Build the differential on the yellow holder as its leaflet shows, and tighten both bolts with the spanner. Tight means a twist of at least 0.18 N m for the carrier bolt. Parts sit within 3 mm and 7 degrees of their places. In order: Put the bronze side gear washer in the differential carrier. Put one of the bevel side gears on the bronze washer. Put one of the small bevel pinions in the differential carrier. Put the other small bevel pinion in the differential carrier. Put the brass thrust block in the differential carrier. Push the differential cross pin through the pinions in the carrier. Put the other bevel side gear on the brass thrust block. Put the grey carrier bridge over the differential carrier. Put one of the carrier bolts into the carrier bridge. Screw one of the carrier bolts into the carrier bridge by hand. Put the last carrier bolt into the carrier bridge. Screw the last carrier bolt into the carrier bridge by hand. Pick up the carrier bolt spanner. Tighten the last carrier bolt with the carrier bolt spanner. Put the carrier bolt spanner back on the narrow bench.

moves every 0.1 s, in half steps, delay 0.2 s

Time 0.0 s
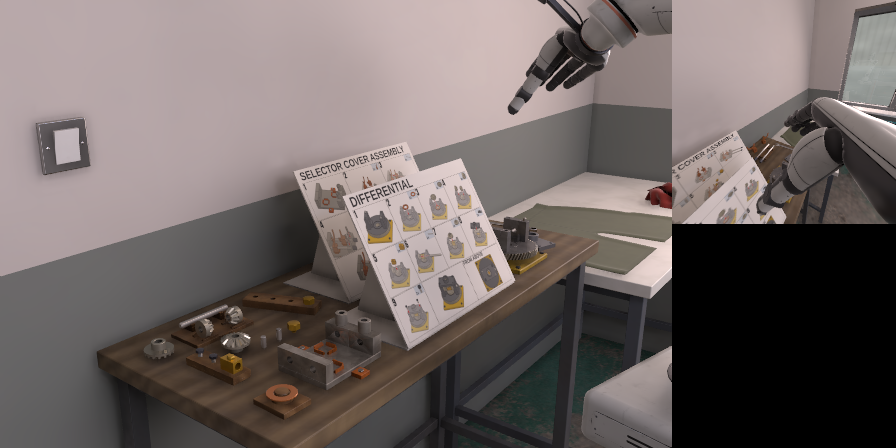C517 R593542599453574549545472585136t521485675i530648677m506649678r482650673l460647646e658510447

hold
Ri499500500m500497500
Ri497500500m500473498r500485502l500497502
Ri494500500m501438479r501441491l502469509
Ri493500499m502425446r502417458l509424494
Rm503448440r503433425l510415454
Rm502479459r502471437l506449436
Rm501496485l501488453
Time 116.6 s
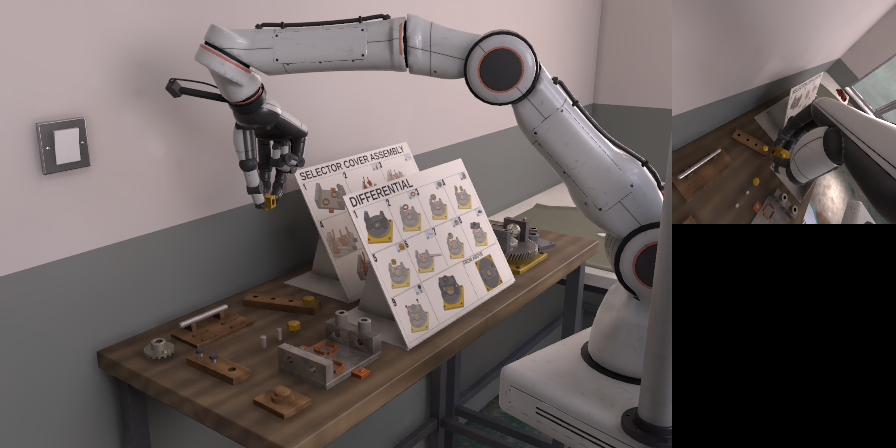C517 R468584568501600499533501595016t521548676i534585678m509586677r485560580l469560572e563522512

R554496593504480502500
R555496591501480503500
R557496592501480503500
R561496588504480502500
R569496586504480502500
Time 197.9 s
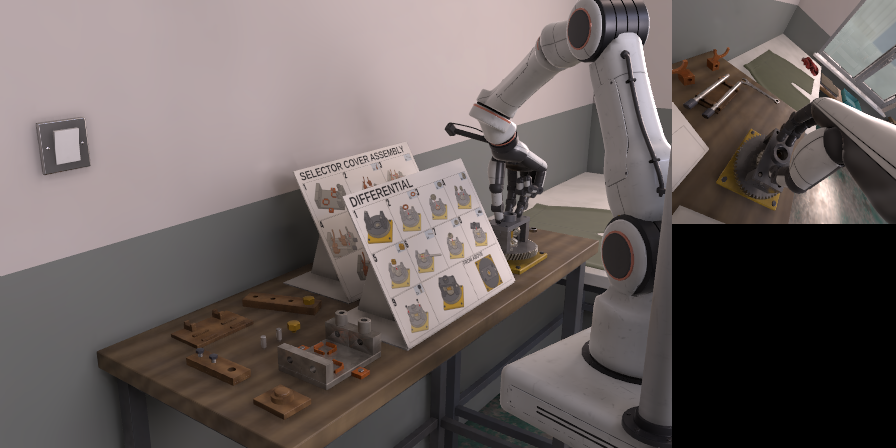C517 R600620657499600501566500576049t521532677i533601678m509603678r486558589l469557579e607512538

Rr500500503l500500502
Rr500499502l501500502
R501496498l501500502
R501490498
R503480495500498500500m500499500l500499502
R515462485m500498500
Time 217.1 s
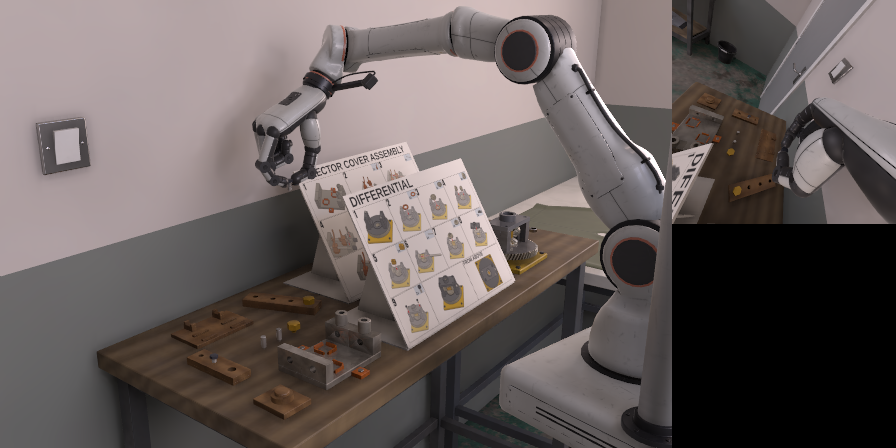C517 R480584584495600497417495445000t525551654i526581656m509563590r486560580l469560572e581519536

R580498575501516498500
R579498573502514496500
R580500575500514496500
R580500575501516498500
R580500571501516498500
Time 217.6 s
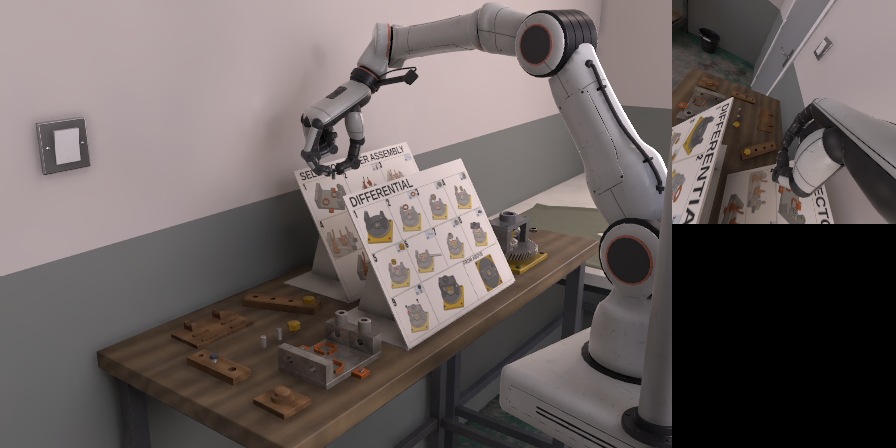C517 R501584605496600498410496457000t525551654i526581656m509563590r486560580l469560572e590518541

R583498566501514498500
R585498565502514496500
R589500567502516496500
R588500564501516498500
R588500564501516498500
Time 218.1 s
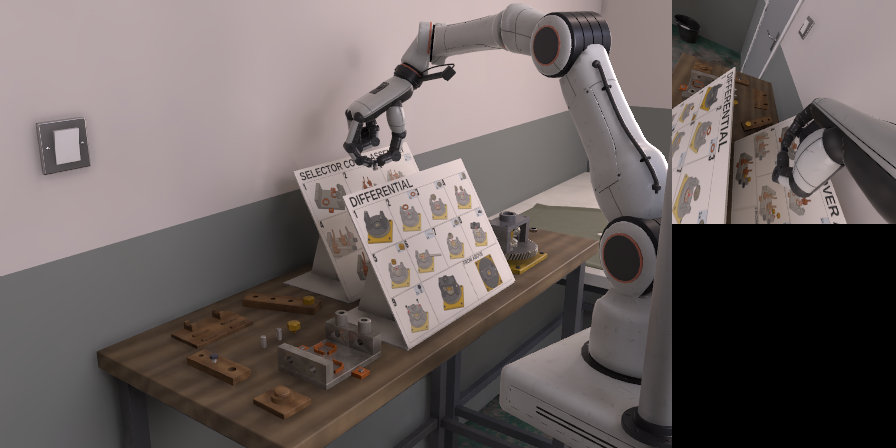C517 R524584625497600499404497471000t525551654i526581656m509563590r486560580l469560572e597519546

R586498560499514497500
R587500559499514497500
R591500559502516496500
R592500552502516496500
R595498547501516498500
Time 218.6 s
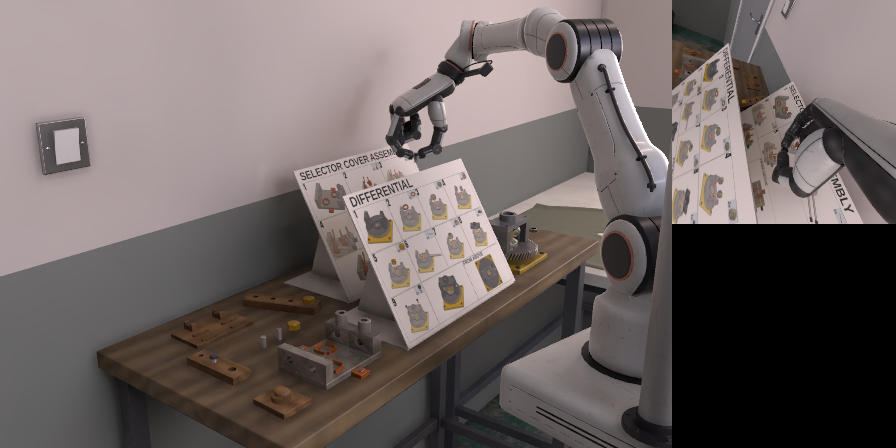C517 R548585643498600499401497486000t525551654i526581656m509563590r486560580l469560572e605523554

R600500543501516498500
R602498539501516498500
R602498539501516498500
R600500538501516498500
R597502539502516496500
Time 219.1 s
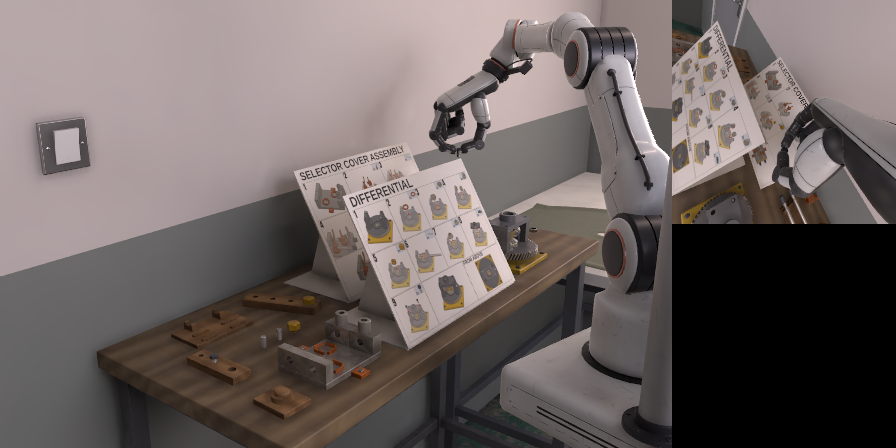C517 R578584657498600499400498503000t525551654i526581656m509563590r486560580l469560572e615527559

R584504534500514496500
R549502518
Rt502504499m500501499r500501499
R497496496
hold
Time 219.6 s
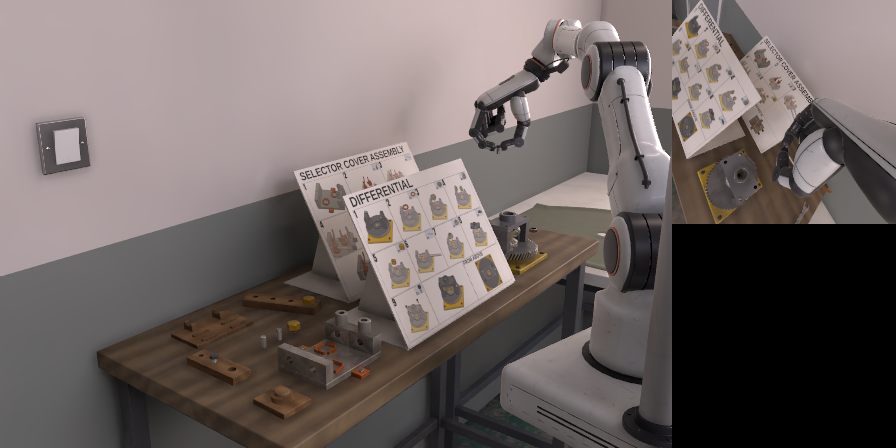C517 R595586665499600499401499512000t525551654i526581656m509564590r486560580l469560572e622532564

hold
hold
hold
R497498494
hold
R497496494
